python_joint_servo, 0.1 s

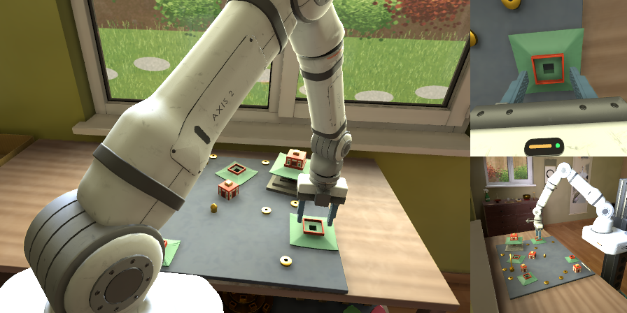R joints 39 45 108 0 27 -37, 456 -322 60, 0 0 -100, -5 -100 0, 64. Torso joints 486. Base. Camera -159 -167 600, 86 7 -51, 10 -99 2
arm.servo_j([0.684, 0.777, 1.887, 0.009, 0.478, -0.643])
arm.gripper.move(0.064)
torso.move(0.486)
base.move(0.000, 0.000, 0.000)

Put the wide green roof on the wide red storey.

arm.servo_j([0.684, 0.789, 1.884, 0.008, 0.470, -0.642])
